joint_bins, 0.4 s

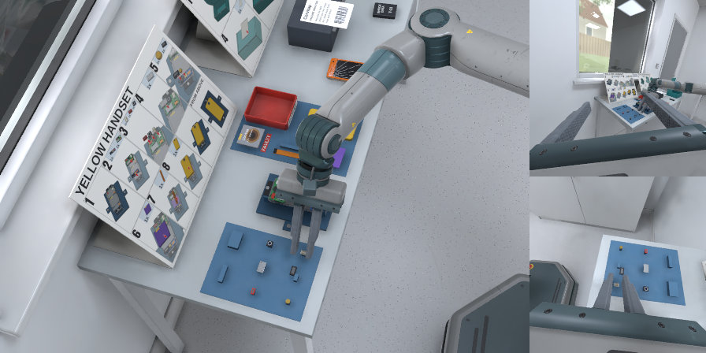R joints 78 28 -80 94 -87 63 -24, 639 22 43, 3 56 -83, 100 -6 0, 21. L joints 4 45 52 119 -68 79 -11, 472 463 287, 72 -69 -7, -65 -71 27, 128. Torso joints 597. Base. Camera 444 546 1407, 20 -43 -88, -96 -26 -10

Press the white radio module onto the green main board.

126 128 127 128 127 127 127 41 128 128 128 128 128 128 128 255 128 128 128 128
